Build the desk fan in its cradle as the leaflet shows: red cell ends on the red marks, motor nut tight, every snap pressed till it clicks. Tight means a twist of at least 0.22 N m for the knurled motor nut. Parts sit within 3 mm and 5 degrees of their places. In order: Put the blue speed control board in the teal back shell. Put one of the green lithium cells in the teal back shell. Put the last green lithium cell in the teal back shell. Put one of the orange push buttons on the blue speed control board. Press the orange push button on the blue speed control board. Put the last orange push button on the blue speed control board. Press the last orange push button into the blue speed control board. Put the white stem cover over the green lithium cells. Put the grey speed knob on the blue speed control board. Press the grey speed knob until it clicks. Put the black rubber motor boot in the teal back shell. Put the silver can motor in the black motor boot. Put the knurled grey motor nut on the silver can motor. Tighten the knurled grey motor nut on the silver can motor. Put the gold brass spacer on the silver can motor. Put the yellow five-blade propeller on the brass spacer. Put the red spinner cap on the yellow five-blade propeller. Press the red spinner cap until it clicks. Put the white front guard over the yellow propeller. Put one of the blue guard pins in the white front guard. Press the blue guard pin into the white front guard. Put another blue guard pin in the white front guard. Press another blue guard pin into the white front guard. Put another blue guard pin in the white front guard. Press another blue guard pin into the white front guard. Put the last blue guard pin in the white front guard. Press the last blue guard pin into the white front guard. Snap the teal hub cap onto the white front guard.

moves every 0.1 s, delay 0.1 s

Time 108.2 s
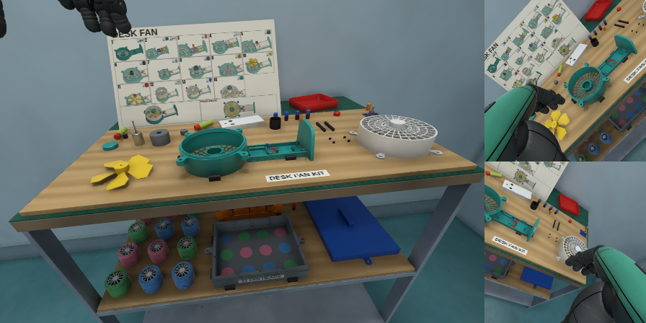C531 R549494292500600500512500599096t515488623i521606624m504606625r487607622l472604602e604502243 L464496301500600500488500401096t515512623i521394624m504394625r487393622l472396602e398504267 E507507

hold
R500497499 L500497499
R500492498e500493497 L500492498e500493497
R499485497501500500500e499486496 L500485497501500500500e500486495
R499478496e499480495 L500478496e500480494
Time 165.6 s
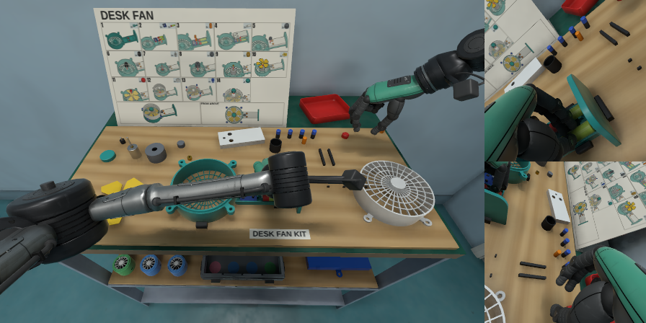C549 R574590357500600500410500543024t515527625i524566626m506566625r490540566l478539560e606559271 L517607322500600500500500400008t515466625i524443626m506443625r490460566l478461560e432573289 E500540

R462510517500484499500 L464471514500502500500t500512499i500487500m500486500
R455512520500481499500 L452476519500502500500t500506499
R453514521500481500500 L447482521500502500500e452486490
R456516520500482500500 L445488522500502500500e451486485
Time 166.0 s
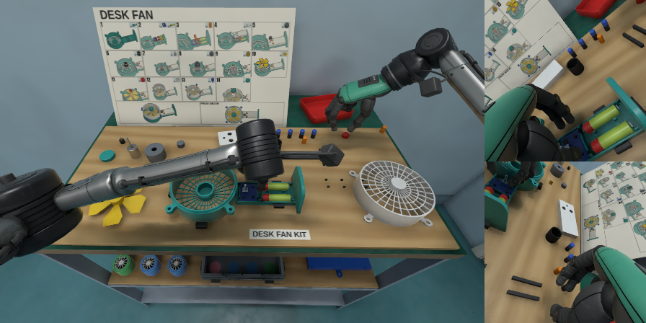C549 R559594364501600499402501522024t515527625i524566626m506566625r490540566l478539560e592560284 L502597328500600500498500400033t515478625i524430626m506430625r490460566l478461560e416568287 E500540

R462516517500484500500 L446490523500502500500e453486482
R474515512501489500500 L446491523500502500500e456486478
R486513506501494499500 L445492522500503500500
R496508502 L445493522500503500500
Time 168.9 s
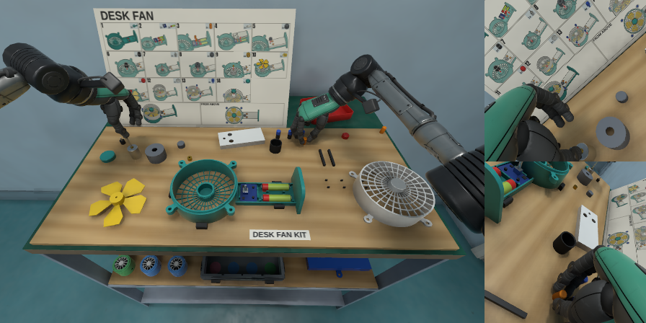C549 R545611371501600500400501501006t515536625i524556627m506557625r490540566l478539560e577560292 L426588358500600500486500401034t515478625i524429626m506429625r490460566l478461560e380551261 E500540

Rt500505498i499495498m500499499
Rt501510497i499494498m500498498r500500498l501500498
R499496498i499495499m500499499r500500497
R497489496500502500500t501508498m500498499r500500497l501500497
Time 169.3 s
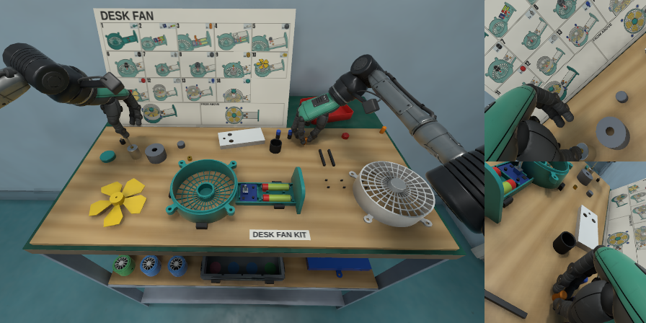C549 R545611370501600500400501502003t515537624i525553626m506557625r490540565l479539559e577560292 L426588358500600500486500401034t515478625i524429626m506429625r490460566l478461560e380551261 E500540

R490483489500505500500m500497498r500500497
R480481479500510500500i499495498r500500497l500500498
R471483469500515500500r500500497l500500498e533518474
R466486462500518500500t501508498m500496499l500501498
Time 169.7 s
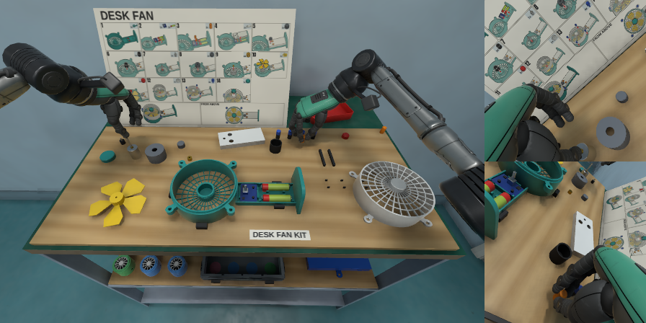C549 R539605365501600500401501511003t515537624i525553626m506557625r490540561l479539556e587565285 L426588358500600500486500401034t515478625i524429626m506429625r490460566l478461560e380551261 E500540

R462489458499519501500t501509497i498495498r500501498l500501498
R459490457499520501500t501510497m500496498r500501498l500501498
R458493457500520501500i498494498r500501498l500501498
R459495456500520501500t502509497r500501498l500501498
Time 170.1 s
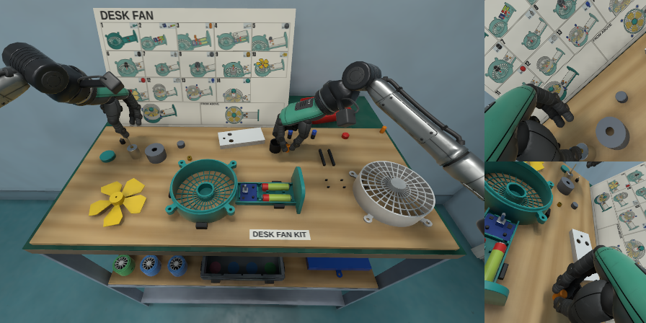C549 R524600348501600500407501538003t515538624i524554626m506557625r490541559l479540553e595570276 L426588358500600500486500401034t515478625i524429626m506429625r490460566l478461560e380551261 E500540

R461498458499519501500
R463503461499518500500
R469509468499515500500r499501499l500501499
R480513480499509501500
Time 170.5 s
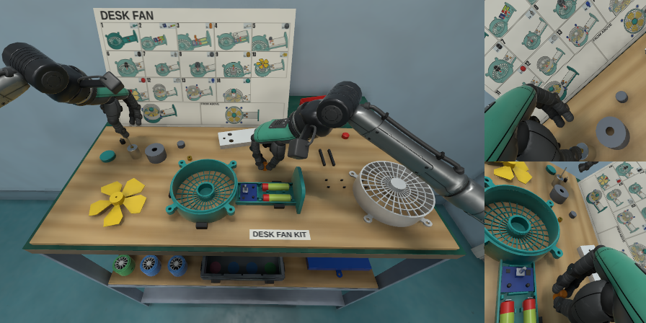C549 R509601332501600500420501560003t515538624i524554626m506557625r490542557l478541552e594575272 L426588358500600500486500401034t515478625i524429626m506429625r490460566l478461560e380551261 E500540

R491513491500504501500
R498508498500502500500
R500503499
hold
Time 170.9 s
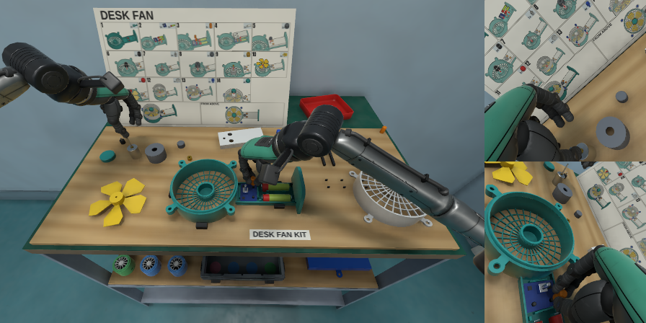C549 R505605328500600499424501565003t515538624i524554626m506557625r490542556l478542551e593577271 L426588358500600500486500401034t515478625i524429626m506429625r490460566l478461560e380551261 E500540

hold
R501501499501500503500
R502504499501500506500
R502506499501500505500
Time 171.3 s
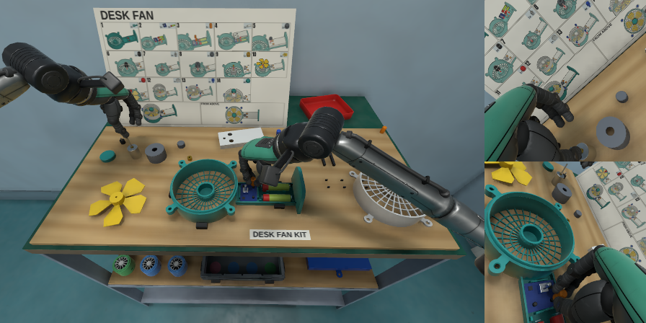C549 R505605328497600500424497565003t515538624i524554626m506557625r490542556l478542551e595578269 L426588358500600500486500401034t515478625i524429626m506429625r490460566l478461560e380551261 E500540

R501506499500500503500
R500505500
R500504500 L499500500
R500502500
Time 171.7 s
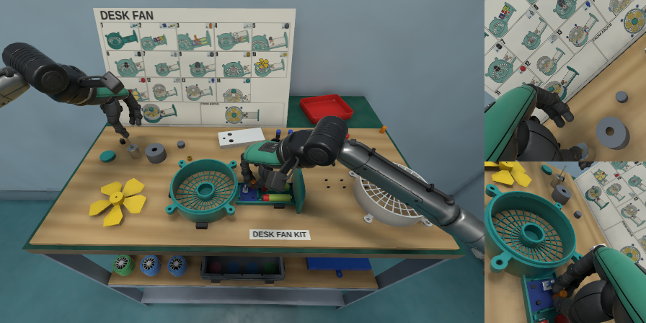C549 R505607328494600500424495565003t515537624i524553626m506557625r490542556l478542551e596578268 L426588358500600500486500401034t515478625i524429626m506429625r490460566l478461560e380551261 E500540

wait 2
R500501500
R500500500t501507498i499496498m500497499
Rt501502500i500499500m500499500
Rt500499500i500501500m500501500
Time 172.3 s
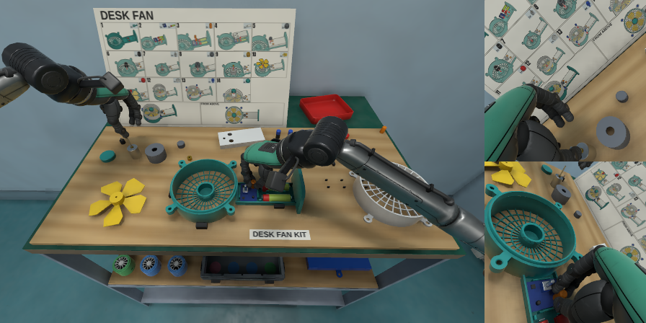C549 R505607328494600500424495565003t515537625i525554626m507557625r490542556l478542551e596578268 L426588358500600500486500401034t515478625i524429626m506429625r490460566l478461560e380551261 E500540

Rt500499500i500501500m500501500
Rt500498500i500502500m500502500
Rt500498500i500503500m500503500
Rt500496500i499507500m500505500r500499501l500499501
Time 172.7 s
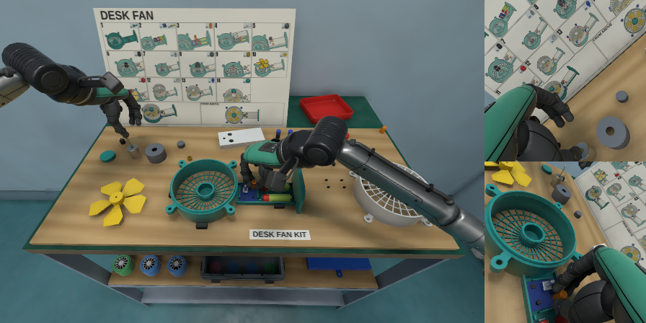C549 R505608328494600500424495565008t515534625i525556626m507559625r490542556l478542551e596578268 L426588358500600500486500401034t515478625i524429626m506429625r490460566l478461560e380551261 E500540

Rt500497500i499507500m500504500r500499504l500500503
Rt500499499i499505499m500501500l500499504
Ri500501499m500499500r500499507l501498506
R500498500
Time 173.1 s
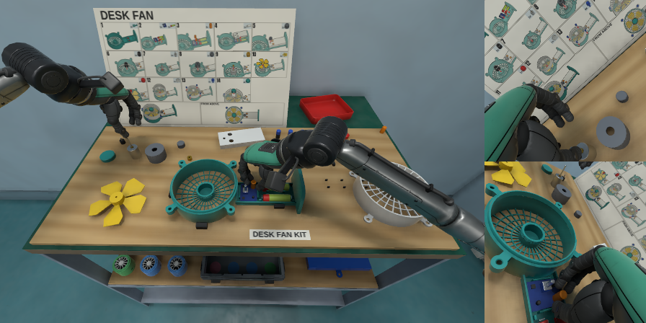C549 R505608328494600500424495565015t515532624i524562625m507562625r490541561l478541555e596578268 L426588358500600500486500401034t515478625i524429626m506429625r490460566l478461560e380551261 E500540

R500495500r500499504l500500502
R500491499r500500502l500500502
R500489499
R499489501500500499500
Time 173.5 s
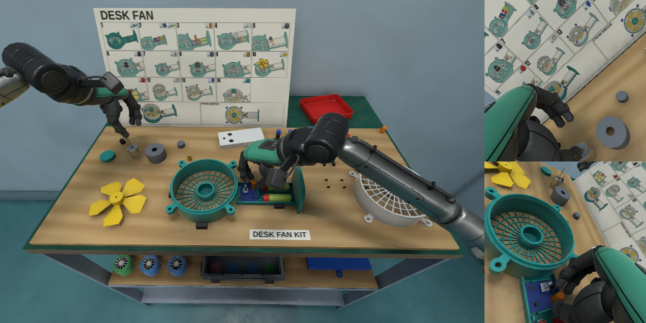C549 R505605328494600500424495565014t515532624i524561625m507562625r490540566l478540559e596578268 L426588358500600500486500401034t515478625i524429626m506429625r490460566l478461560e380551261 E500540

R493493505500500496500l501499501
R487497509500500493500
R489501508
R496503504
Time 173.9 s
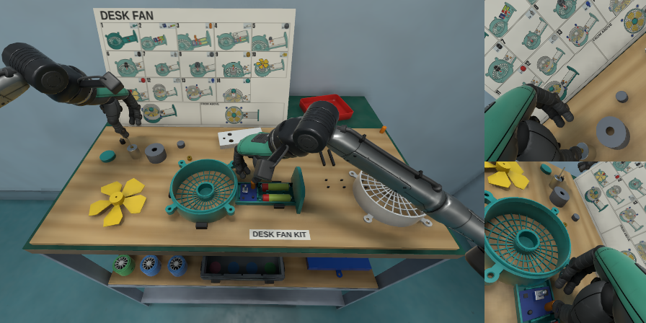C549 R502603330500600500424500565014t515533624i524561625m507562625r490540566l479539560e590577274 L426588358500600500486500401034t515478625i524429626m506429625r490460566l478461560e380551261 E500540

R501507501
R503509500500500500500
R502508500t500499501
hold
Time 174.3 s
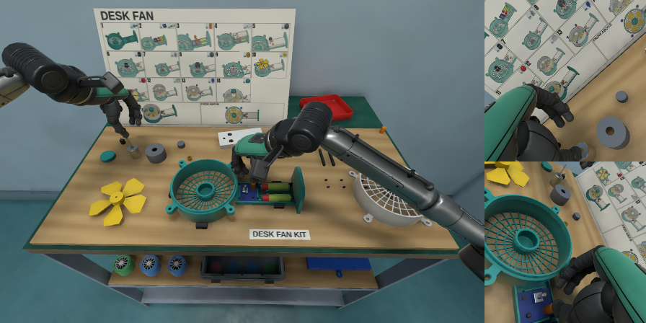C549 R502605331500600500424500565012t516534623i524561625m507562625r490540566l479539560e590578274 L426588358500600501486501401034t515478625i524429626m506429625r490460566l478461560e379551261 E500540

hold
Rt499497501
Rt499497501
R501501500
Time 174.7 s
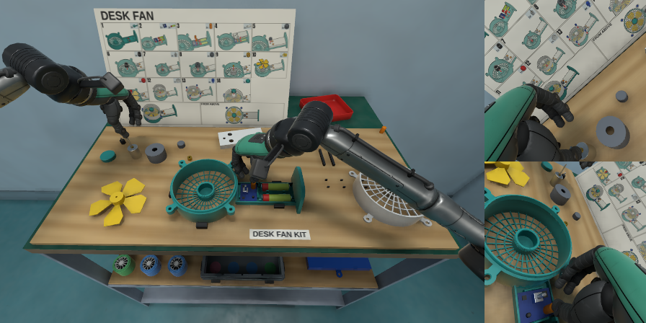C549 R502604331501600500424501565013t516534624i524561625m507562625r490540566l479539560e590577274 L426588358500600500486501401034t515478625i524429626m506429625r490460566l478461560e380551261 E500540

R502488501
R510476505500504500500t499490501i500505500m500505500
R524467511500511500500t500494500
R538472517500518500500t500497500
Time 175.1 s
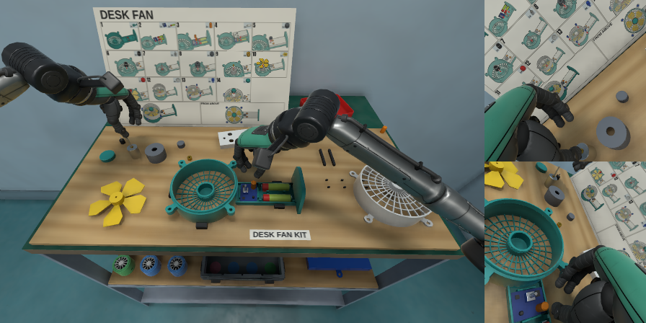C549 R506597333501600500429501570023t515527625i524565625m507565625r490540566l479539560e592575275 L426588358500600500486500401034t515478625i524429626m506429625r490460566l478461560e380551261 E500540

R547480522500522500500e521486493
R552490525500524500500e522488490
R554495527500525500500e519490489
R553499527500525500500e516493489
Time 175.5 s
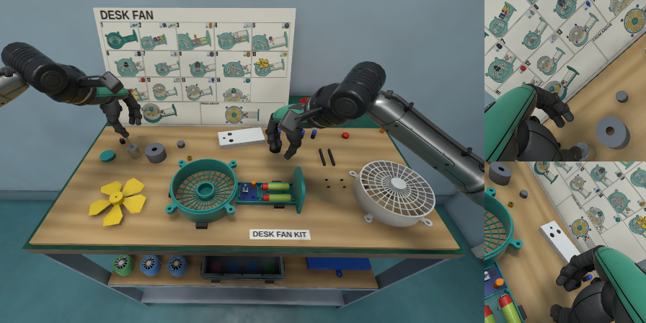C549 R526591342500600499455501589025t515527625i524566625m507566625r490540566l479539560e600570271 L426588358500600500486500401034t515478625i524429626m506429625r490460566l478461560e379551261 E500540

R553501526500525499500
R553504525500525499500
R554504526500526499500
R554505526500526500500
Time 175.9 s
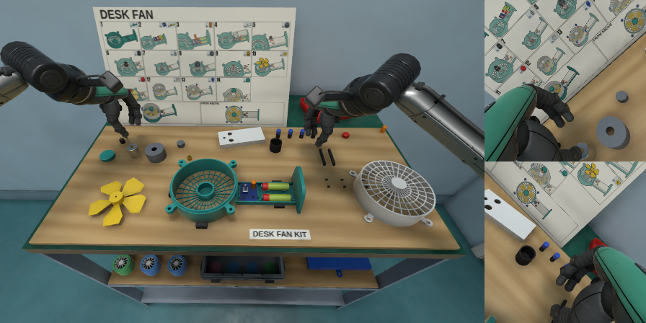C549 R548592353500600499489501599025t515527625i524566625m507566625r490540566l479539560e605567268 L426588358500600500486501401034t515478625i524429626m506429625r490460566l478461560e379551261 E500540

R553505526501525500500
R553506526501525499500
R553505526500525499500
R553505526500525499500
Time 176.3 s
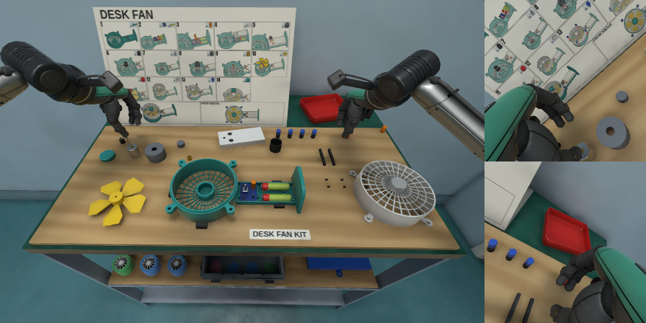C549 R570594364500600499524501597025t515527625i524566625m507566625r490540566l479539560e605567268 L426588358500600500486501401034t515478625i524429626m506429625r490460566l478461560e379551261 E500540

R552506526500525499500
R552507526501525499500e491494514
R552507527501525499500e489492517
R551508526501524499500
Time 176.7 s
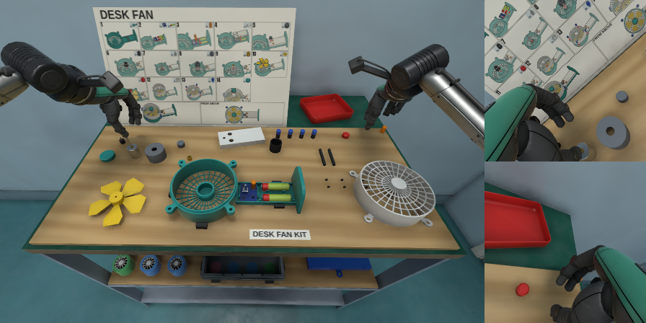C549 R592597374500600499557500582025t515527625i524566625m507567625r490540566l479539560e601565274 L426588358500600501486501401034t515478625i524429626m506429625r490460566l478461560e380551261 E500540

R547509524500523499500
R537509519500519499500
R524511513501512499500
R512509507501506499500
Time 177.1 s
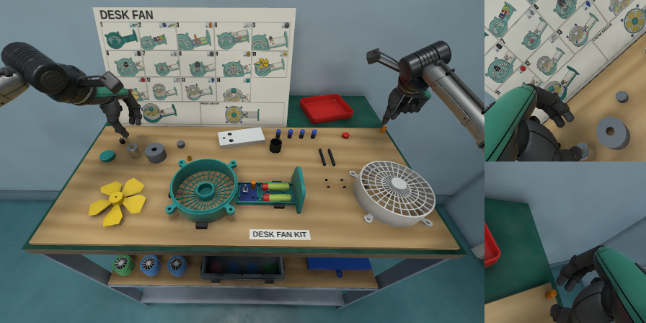C549 R608601382500600499576501565025t515527625i524566625m507567625r490540566l479539560e595562281 L426588358500600500486500401034t515478625i524429626m506429625r490460566l478461560e380551261 E500540

R504504503
hold
hold
hold
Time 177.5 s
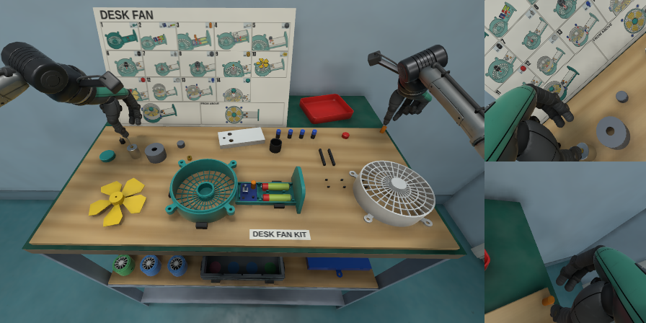C549 R609602383501600499577500563025t515527625i524566625m507567625r490540566l479539560e594562282 L426588358500600500486500401034t515478625i524429626m506429625r490460566l478461560e380551261 E500540

hold
R500506499
R500513499
R500518499
R499518500t500505499i500498500m500498500
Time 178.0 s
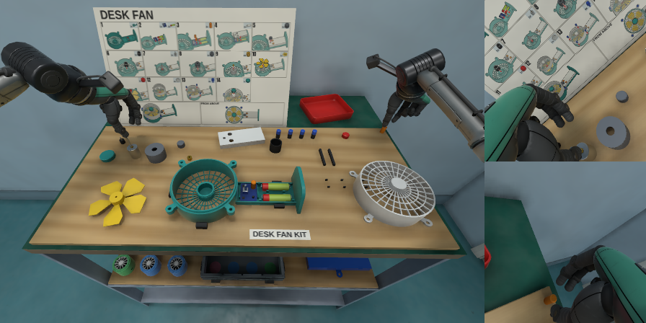C549 R609605383501600499577500563025t515527625i524566625m507567625r490540566l479539560e593563281 L426588358500600500486500401034t515478625i524429626m506429625r490460566l478461560e380551261 E500540

R499514500t500507499i500496500m500495500
R500509499t500506500
Ri500496500m500495500
Rt500503500i500496500m500495500
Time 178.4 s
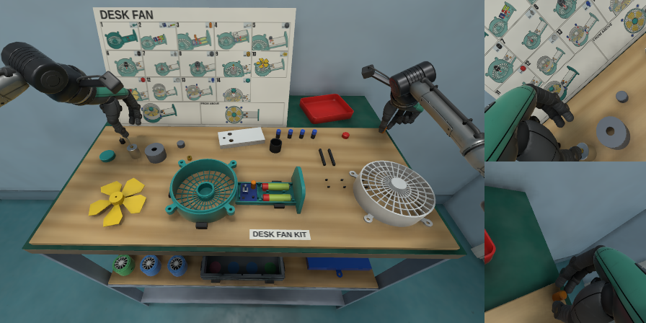C549 R609611382501600499577500564014t515533624i524563625m507562625r490540566l479539560e593565281 L426588358500600500486500401034t515478625i524429626m506429625r490460566l478461560e380551261 E500540

R500499500t500504500i500496500m500495500
Rt500505500i500496500m500495500
Rt500504500i500496500m500495500
Rt500499500i500495500m499500500
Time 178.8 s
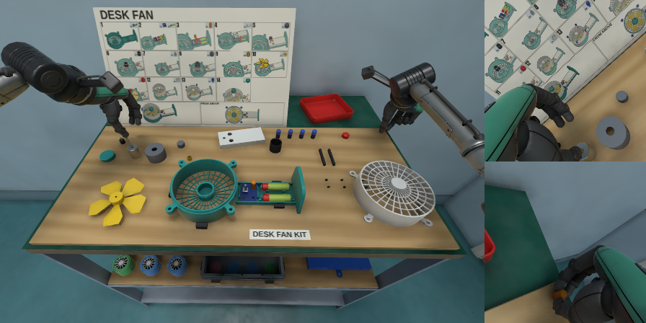C549 R609610382501600500577500564006t515536625i524558625m507557626r490540566l479539560e593565281 L426588358500600500486500401034t515478625i524429626m506429625r490460566l478461560e380551261 E500540

Ri500495500m500501499
R499496499500499500500t500506498i499499499m500497498l500500499
R496489497500497500500t501511497i499500499m500495498r500500497l500500498
R488482492500489500500t501508498i499501499m500496499l501500497
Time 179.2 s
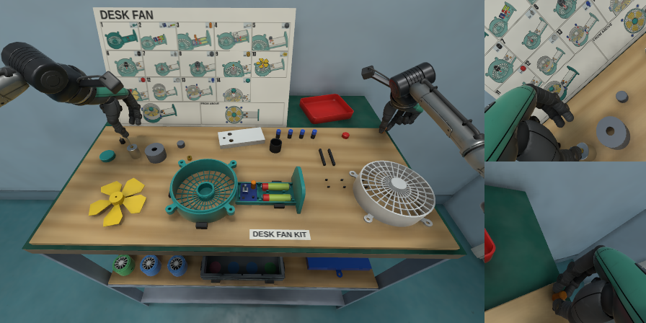C549 R608609382501600499577500564005t515536625i524556625m507556625r490540566l479539559e594564280 L426588358500600500486500401034t515478625i524429626m506429625r490460566l478461560e380551261 E500540

R475479485500478500500i499499499r500500497
R465480478500469500500i499497499m500495498r500500497l501500498e528501472
R459482475500464501500t500507498l500500498e528499471
R457485473499462501500t500508498i500496499m499495498r500501497l500500498e524497474
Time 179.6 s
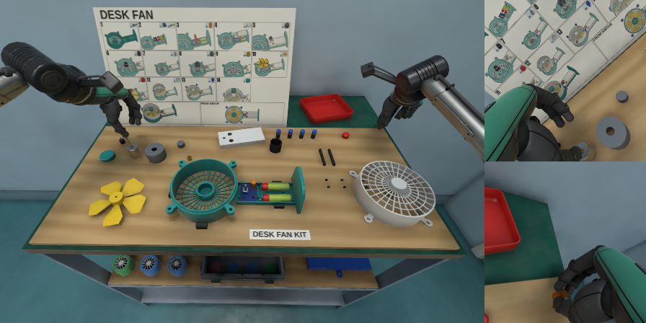C549 R598602376502600500552499585005t516537624i523557625m507556625r490540562l479539556e604565271 L426588358500600500486500401034t515478625i524429626m506429625r490460566l478461560e380551261 E500540

R455488473499461501500t500509497m499494498l500501498e519497478
R455488474500460501500r500501497l501501498
R455489474500460501500t500509497l501501498
R456490473499461501500r500501498l500501498
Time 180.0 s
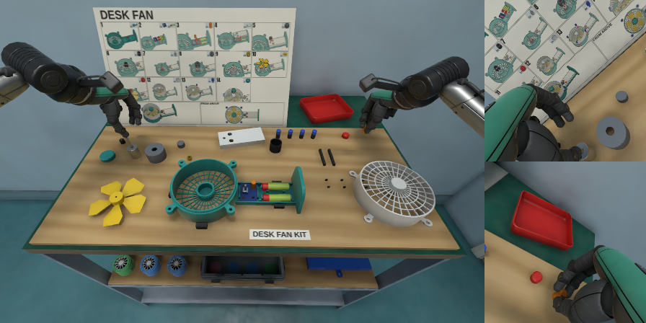C549 R580597365502600500501500600004t516538624i524557625m506556626r490541559l479540554e610564263 L426588358500600500486500401034t515478625i524429626m506429625r490460566l478461560e380551261 E500540

R455491473499461501500
R455491473499460501500
R455491474500460501500r499501499l500501499
R455491474500460501500
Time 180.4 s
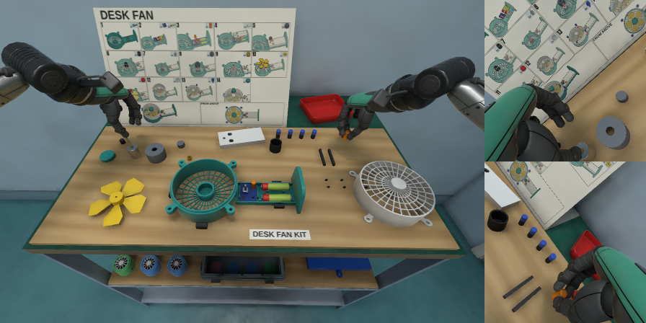C549 R562594355502600500449501586003t516538624i524557625m506556626r490542557l479541552e611563262 L426588358500600500486500401034t515478625i524429626m506429625r490460566l478461560e380551261 E500540

R455491474499460501500
R455491473499460501500
R454491473499461501500
R454493473499461501500
